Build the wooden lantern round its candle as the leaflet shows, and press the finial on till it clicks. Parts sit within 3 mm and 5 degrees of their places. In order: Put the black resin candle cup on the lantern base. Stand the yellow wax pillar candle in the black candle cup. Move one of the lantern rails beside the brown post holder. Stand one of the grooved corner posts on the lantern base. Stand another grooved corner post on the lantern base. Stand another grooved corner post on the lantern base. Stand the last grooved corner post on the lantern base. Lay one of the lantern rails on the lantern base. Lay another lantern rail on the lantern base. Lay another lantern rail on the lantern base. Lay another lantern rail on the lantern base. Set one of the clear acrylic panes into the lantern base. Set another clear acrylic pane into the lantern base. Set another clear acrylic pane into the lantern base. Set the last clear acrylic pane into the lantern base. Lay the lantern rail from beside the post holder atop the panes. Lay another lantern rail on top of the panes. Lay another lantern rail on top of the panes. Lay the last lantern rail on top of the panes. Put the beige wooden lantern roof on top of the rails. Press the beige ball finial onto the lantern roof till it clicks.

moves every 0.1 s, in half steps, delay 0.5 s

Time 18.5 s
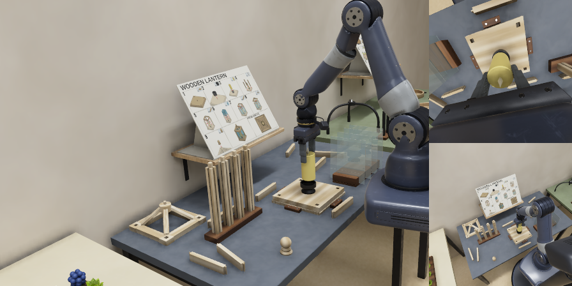C517 R572640625500600501435501424049e609515589

R501500498
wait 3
R498508499
R496518499
R497520500
R500518500
R503518500
R503520500
hold
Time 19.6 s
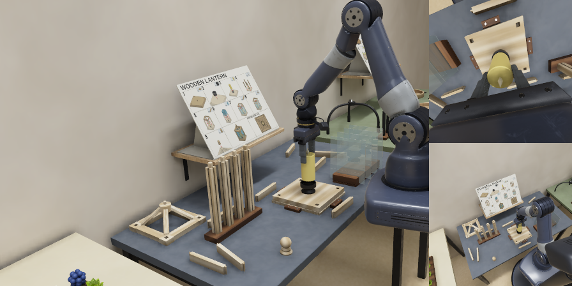C517 R571642624500600500435501424049e607516590

R500502500
hold
hold
R500502500500500500513
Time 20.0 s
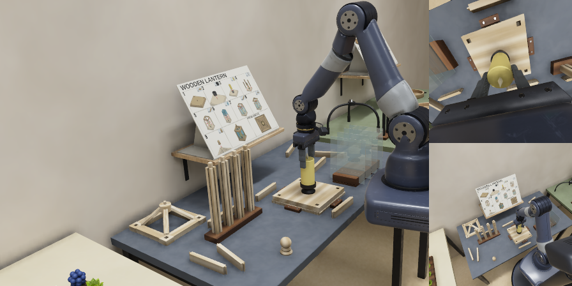C517 R571647625500600500435501424049e604518593

hold
hold
hold
hold
hold
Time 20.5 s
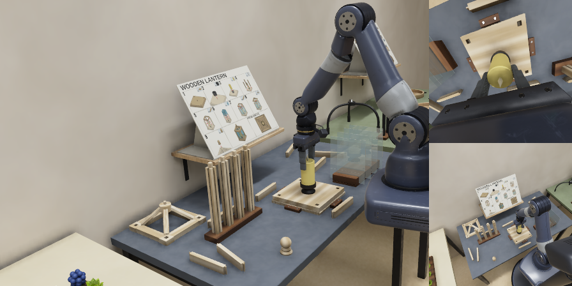C517 R571647624501600501435501424049e604518593

R501474498
R500444500
R500426500500498500500
R496424502500492500500
R479448506503474500500
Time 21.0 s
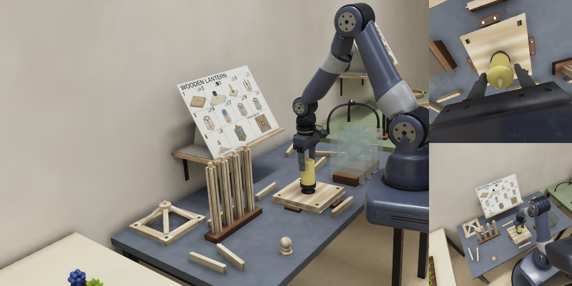C517 R571647625501600501435501424062e604519593

R463482511504454498500
R450514516505438497500
R444534518507428495500
R441542519507422498500
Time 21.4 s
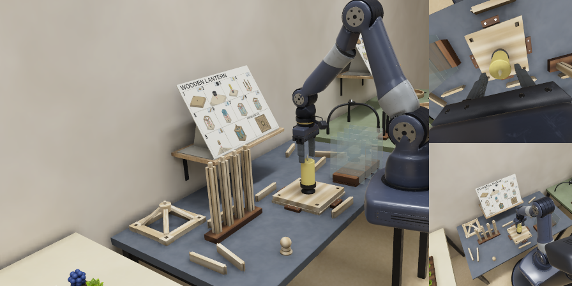C517 R570633625500600501437501422062e612513585

R439544517507422501500
R438544519509424502500
R436544518510422503500
R436544518509424505500
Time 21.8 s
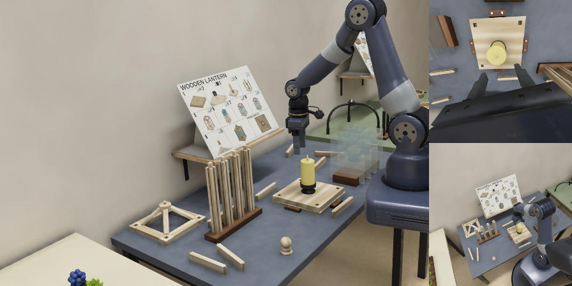C517 R562633627501600504469505405062e605516588

R435548516506424505500
R445560514506436505500
R459572513506450505500
R475568511502470504500
